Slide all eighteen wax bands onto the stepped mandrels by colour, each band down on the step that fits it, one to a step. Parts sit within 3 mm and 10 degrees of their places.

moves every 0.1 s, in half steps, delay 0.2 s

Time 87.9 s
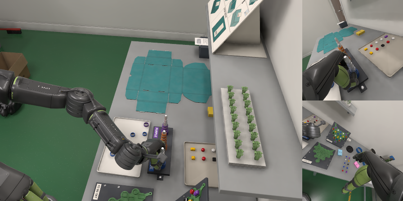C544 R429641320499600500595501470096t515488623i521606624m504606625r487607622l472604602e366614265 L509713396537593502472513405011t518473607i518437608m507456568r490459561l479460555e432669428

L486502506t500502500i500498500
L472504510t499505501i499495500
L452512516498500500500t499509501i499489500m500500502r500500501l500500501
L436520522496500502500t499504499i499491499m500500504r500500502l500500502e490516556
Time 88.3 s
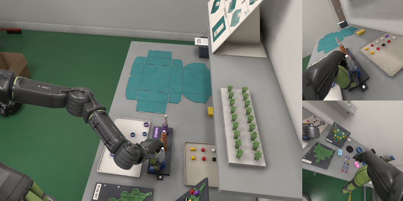C544 R429641320499600500595501470096t515488623i521606624m504606625r487607622l472604602e366614265 L507714397537593502472513405013t518474607i518436608m507456568r490459561l479460555e432669430

L426522526494500506500i500495499m500500505
L424518524494500510500r500500502l500500502
L436514520494500510500t500499500m500500502r500500502
L452510514496500506500r500500502
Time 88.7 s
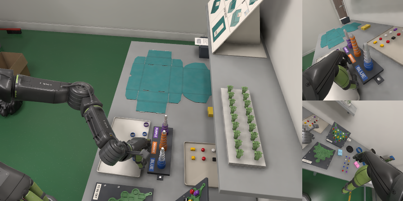C544 R429641320499600500595501470096t515488623i521606624m504606625r487607622l472604602e366614265 L492718402534594498472509405023t517480606i517427607m507456572r490459563l479460557e429673442

L470510508r500500502l500501501
L482510504498500502500m500500501
L492506502
L496504500l501500501
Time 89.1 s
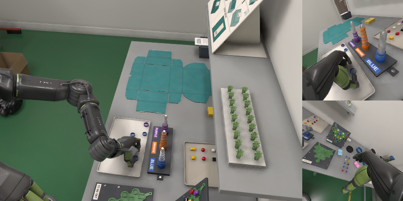C544 R429641320499600500595501470096t515488623i521606624m504606625r487607622l472604602e366614265 L483721404531595496471505404022t517479606i517427607m507456574r490459565l478460558e426676449

hold
L498498500
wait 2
L500504500t500495500i500505500
L500510500
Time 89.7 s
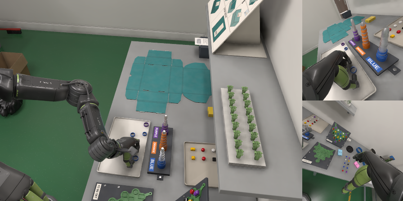C544 R429641320499600500595501470096t515488623i521606624m504606625r487607622l472604602e366614265 L483722404530595495471504404022t517479606i517427607m507456574r490459566l479460559e426677450

L498508500i500505500
L498502500i501505500
L498500500t501499500i501505500
Lt500503500i500505500
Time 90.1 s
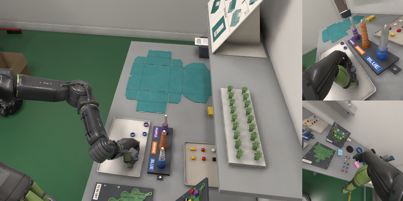C544 R429641320499600500595501470096t515488623i521606624m504606625r487607622l472604602e366614265 L483724404530595495471504404015t517474607i517432607m507456574r490459566l479460559e426678450

Lt500504500i500505500
Li500505500
Li501505500
L498496500i501505500
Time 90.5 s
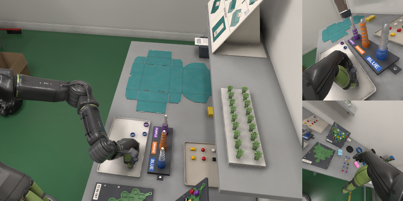C544 R429641320499600500595501470096t515488623i521606624m504606625r487607622l472604602e366614265 L483724404530595495471504404014t517476606i518438608m507456574r490459566l479460559e426678450

L498492500i501505500
L500484500t500498499i500500499
L508470498t500496499i500500499m500500497r500500498l500500498
L518456494t500495499i500501499r500500497e514474488
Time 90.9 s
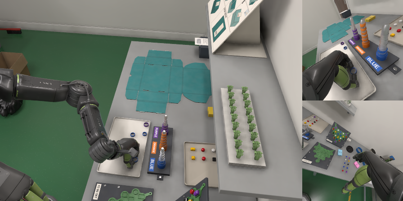C544 R429641320499600500595501470096t515488623i521606624m504606625r487607622l472604602e366614265 L483724404530595495471504404013t517478607i519443608m507456574r490459566l479460559e426678450

L532438488502500500500t500497500i500503499m500500497l500500497e520462478
L544422486m500500497r500500497e522458468
L548416484t500499499m500500497l500500498e522456462
L548416484502500498500e520454460
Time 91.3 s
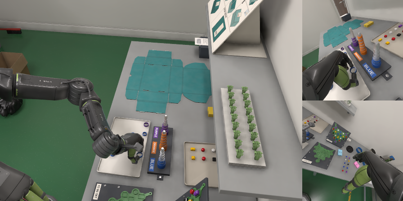C544 R429641320499600500595501470096t515488623i521606624m504606625r487607622l472604602e366614265 L489713403530595496471505404011t517475607i518441608m507456571r490459563l479460557e428673447

L548418484e518452458
L546426484e516454454
L542452486502500500500e510464456
L538478488
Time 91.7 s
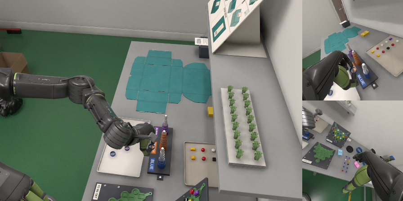C544 R429641320499600500595501470096t515488623i521606624m504606625r487607622l472604602e366614265 L500695399531595497471506404011t517475607i518441608m507456569r490459561l479460555e433662439

L526498492
L514508494
L504508498
L500504500
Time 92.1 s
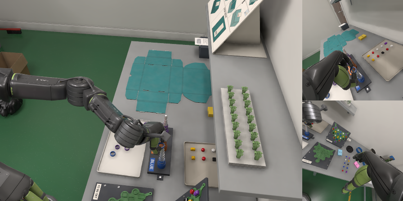C544 R429641320499600500595501470096t515488623i521606624m504606625r487607622l472604602e366614265 L507691397530595498472507404011t517475607i518441608m507456569r490459561l479460555e434657430

hold
hold
hold
L498506504502500498500
L500516506504500498500
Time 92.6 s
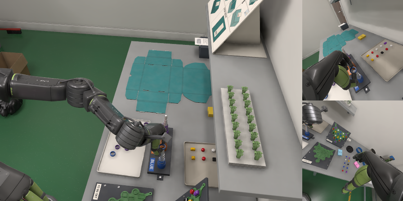C544 R429641320499600500595501470096t515488623i521606624m504606625r487607622l472604602e366614265 L508692396531595498471507404011t517475607i518441608m507456569r490459561l479460555e434658429

L500530506504500498500
L498542502504500498500
L498550500
L498550500502500500500
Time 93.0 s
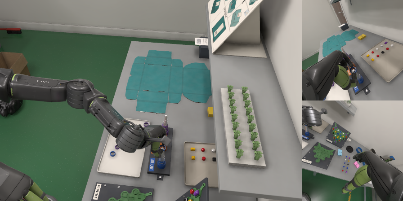C544 R429641320499600500595501470096t515488623i521606624m504606625r487607622l472604602e366614265 L508696397532595500472510405011t517475607i518441608m507456569r490459561l479460555e434660430

L498538500
L498524500
L496514500
L498508500
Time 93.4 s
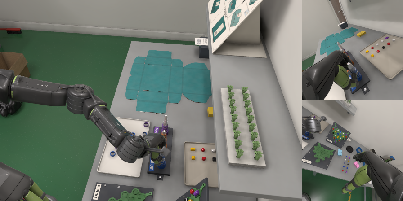C544 R429641320499600500595501470096t515488623i521606624m504606625r487607622l472604602e366614265 L508707397532595502472511405011t517475607i518441608m507456569r490459561l479460555e433665428

L498504500
hold
hold
Lr500499499
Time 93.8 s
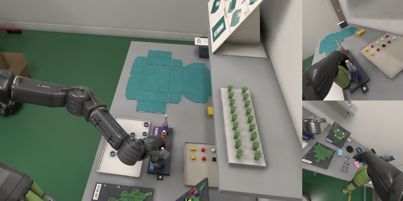C544 R429641320499600500595501470096t515488623i521606624m504606625r487607622l472604602e366614265 L508710397532595502472511405011t517475607i518441608m507456569r490459561l479460555e433667428

L494498502t500499500i500501500r500500499
L480498506t500501500i500499500r500501500
L466500512t500504500i500497500r500500501
L446506518498506500500t499506500i499494499e492510560
L430510524498516502500t499505500i498488500m500500503r500500502l500500502
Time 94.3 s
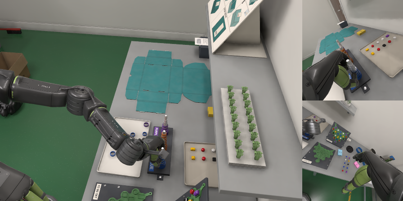C544 R429641320499600500595501470096t515488623i521606624m504606625r487607622l472604602e366614265 L507710398532595502471511405011t517475607i518441609m507456569r491459561l479460555e433667430

L428512526498526504500t499500500i499490500m500500504l500501502
L434514522496532506500t500498500m500500504r500500502l500501502
L438514518496534506500m500500503r500500502l500500502
L438514516496536504500
